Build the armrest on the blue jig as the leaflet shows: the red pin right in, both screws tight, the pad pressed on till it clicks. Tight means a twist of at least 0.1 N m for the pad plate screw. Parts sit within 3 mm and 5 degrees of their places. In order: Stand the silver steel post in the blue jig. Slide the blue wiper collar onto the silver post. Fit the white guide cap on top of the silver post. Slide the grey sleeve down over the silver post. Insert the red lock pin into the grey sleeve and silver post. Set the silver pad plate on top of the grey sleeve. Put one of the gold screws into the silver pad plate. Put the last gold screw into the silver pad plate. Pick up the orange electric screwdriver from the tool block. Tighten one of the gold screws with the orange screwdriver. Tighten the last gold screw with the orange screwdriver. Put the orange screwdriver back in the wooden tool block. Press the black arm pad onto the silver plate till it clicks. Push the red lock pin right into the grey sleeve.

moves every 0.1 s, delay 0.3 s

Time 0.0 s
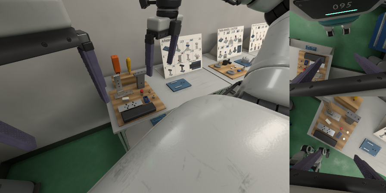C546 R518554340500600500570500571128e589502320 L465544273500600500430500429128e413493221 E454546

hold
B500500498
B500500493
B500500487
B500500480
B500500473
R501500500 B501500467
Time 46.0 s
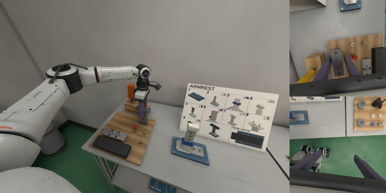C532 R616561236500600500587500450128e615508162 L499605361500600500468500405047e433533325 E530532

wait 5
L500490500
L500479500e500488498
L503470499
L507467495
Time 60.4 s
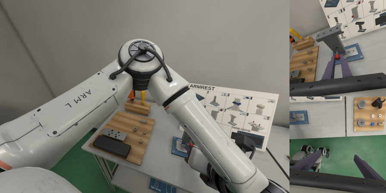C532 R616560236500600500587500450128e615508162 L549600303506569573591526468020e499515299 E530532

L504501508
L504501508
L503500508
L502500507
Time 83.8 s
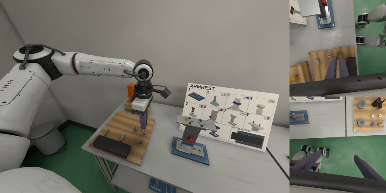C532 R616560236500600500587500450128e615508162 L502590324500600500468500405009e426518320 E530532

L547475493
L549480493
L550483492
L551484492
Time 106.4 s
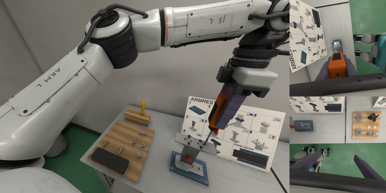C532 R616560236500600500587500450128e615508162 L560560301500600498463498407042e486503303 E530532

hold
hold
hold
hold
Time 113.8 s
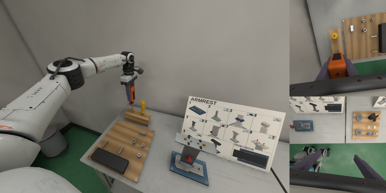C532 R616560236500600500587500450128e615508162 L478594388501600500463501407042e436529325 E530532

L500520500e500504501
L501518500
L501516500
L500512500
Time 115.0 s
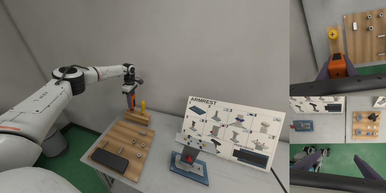C532 R616560236500600500587500450128e615508162 L479609388501600500464500407042e436535326 E530532

hold
L500498500
L500489500
L500477500
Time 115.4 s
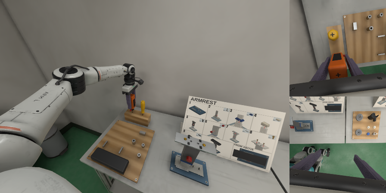C532 R616560236500600500587500450128e615508162 L479610388501600500464500407058e436535326 E530532

L499464500
L500455500500500500522
L500451499
L499451497
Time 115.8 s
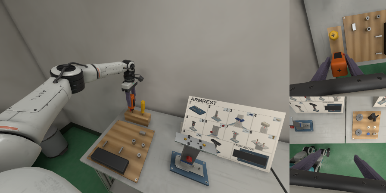C532 R616560236500600500587500450128e615508162 L478602388501600500464500407058e436533325 E530532

L496456488
L493466477
L490490466
L489513459
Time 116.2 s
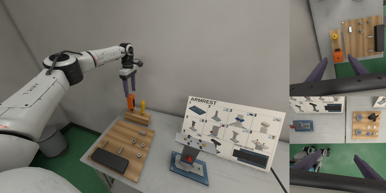C532 R616560236500600500587500450128e615508162 L478581386501600500464501407080e437524324 E530532

L488526458e456508487
L488529459
L489530458
L489530459
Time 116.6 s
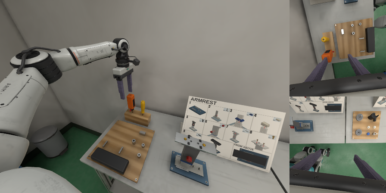C532 R616560236500600500587500450128e615508162 L474579371501600501463501407080e422522320 E530532

L488530459
L488530459
L489529459
L489529459
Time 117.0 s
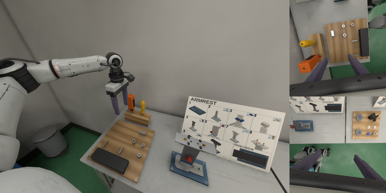C532 R616561236500600500587500450128e615508162 L468592353501600501464501407080e405527314 E530532

L489529459
L489528459
L489529459
L489529460
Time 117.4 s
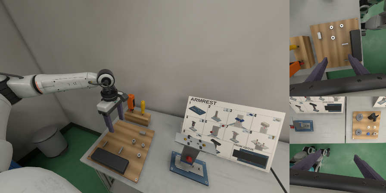C532 R616561236500600500587500450128e615508162 L463605335501600501464501407080e394535306 E530532

L489529463
L491529468
L494526479
L497521490
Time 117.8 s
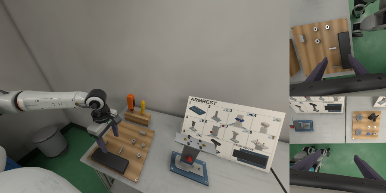C532 R616561236500600500587500450128e615508162 L458618317501600501464501407080e386541299 E530532

L499511497
L500503500
hold
hold
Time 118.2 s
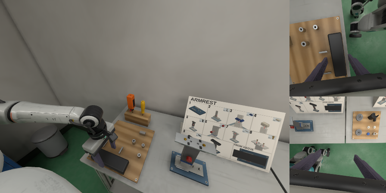C532 R616561236500600500587500450128e615508162 L456629309501600500464500407080e383544295 E530532

L500507500500499501500
L500513501
L500516501
L499517500
L500516500
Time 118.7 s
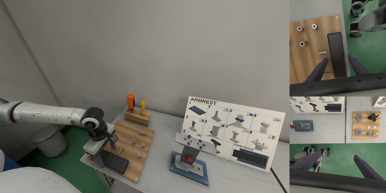C532 R616561236500600500587500450128e615508162 L456631309500600500464500407080e384544296 E530532

L500513500
L500507499
hold
hold
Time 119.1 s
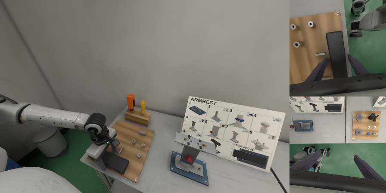C532 R616561236500600500587500450128e615508162 L456638309500600500464500407080e386544298 E530532

L500499501500500500460
L500500501500500500460
L500500500500500500460
L500500500500500500460
L500500500500500500460
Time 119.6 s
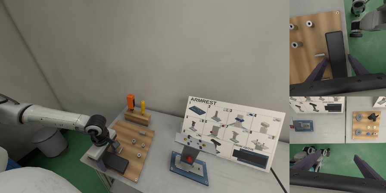C532 R616561236500600500587500450128e615508162 L456639309500600500464500407080e386545299 E530532

L500500500500500500490
L500500500500500500490
L500500500500500500490
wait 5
L500488500
L500475500
L503462499
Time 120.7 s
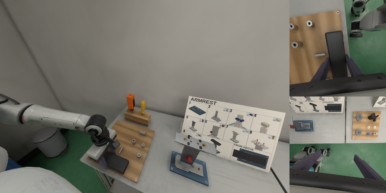C532 R616561236500600500587500450128e615508162 L456639309500600500464500407057e386545299 E530532

L507453499
L512451500
L518452499500501500500
L525455499e521480522
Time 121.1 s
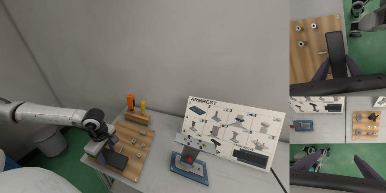C532 R616561236500600500587500450128e615508162 L456629309500600500465500406057e384544296 E530532

L531459498e529475528
L537464499
L543470498500501500500
L546475498
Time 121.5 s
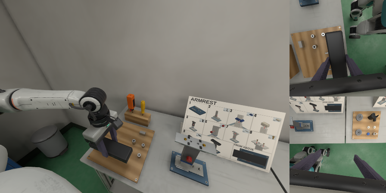C532 R616560236500600500587500450128e615508162 L464608308500600500464500407057e389538302 E530532

L548479497
L549482497e550477517
L550483498e550477512
L550484498
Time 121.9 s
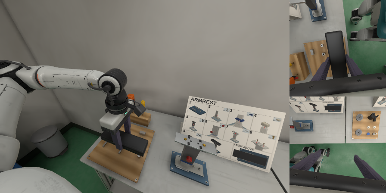C532 R616560236500600500587500450128e615508162 L482594308499600501463500407057e408526315 E530532

L550484498500501499500
L550484498
L550484498
L550484497
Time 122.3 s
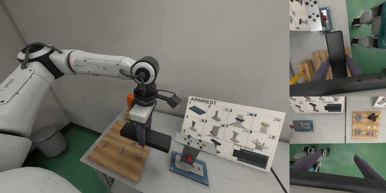C532 R616560236500600500587500450128e615508162 L504586306499600500463500407057e431517321 E530532

L550485498
L550488499e547493488
L549494498501501499500e545496486
L541511499e538506490
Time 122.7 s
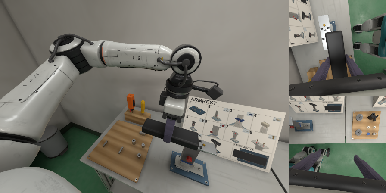C532 R616560236500600500587500450128e615508162 L527579305499600500462499407057e454513320 E530532

L531528500e527513495
L517530501e514515500
L505524502e504512503
L500513501
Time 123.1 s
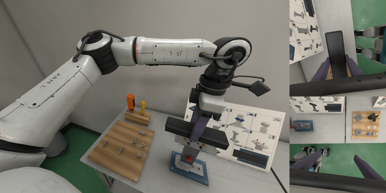C532 R616560236500600500587500450128e614508162 L547578304499600500462500408057e474512315 E530532

L499504501
hold
hold
L500503501
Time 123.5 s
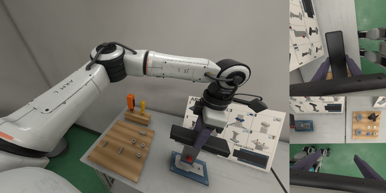C532 R616560236500600500587500450128e615508162 L552588303500600501461500408057e478517315 E530532

L500507501499500500500
L500509501
L500508501
L500508500
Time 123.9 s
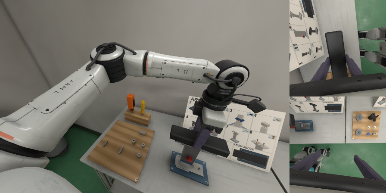C532 R616560236500600500587500450128e615508162 L552589304500600501462501408057e478517315 E530532

L500508500
L500511500
L499514500
L499514500
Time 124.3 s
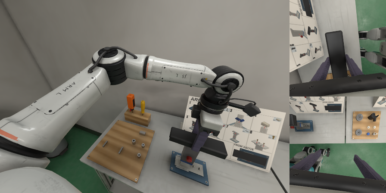C532 R616560236500600500587500450128e615508162 L552593304500600500462500408057e478519316 E530532

L500514500
hold
hold
L500508500
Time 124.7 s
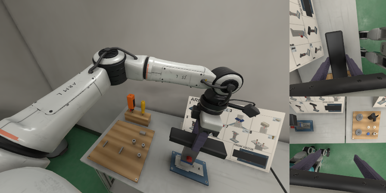C532 R616560236500600500587500450128e615508163 L552593304500600500462500408057e478520316 E530532

L499503500
L499501500500499500500
L499500500500498500500
L499500500500498500500
L499500500500498500525
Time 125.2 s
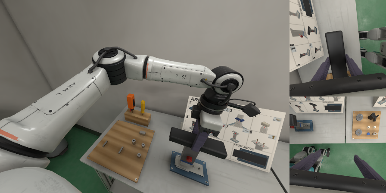C532 R616560236500600500587500450128e615508162 L552593304500600500462500408057e478519316 E530532

hold
L499500500
hold
L500502500
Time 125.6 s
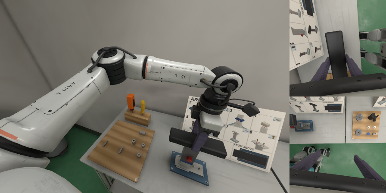C532 R616560236500600500587500450128e615508162 L552593304500600500464500407059e477519316 E530532

L500510500
L500521500
L500530500
L500535501
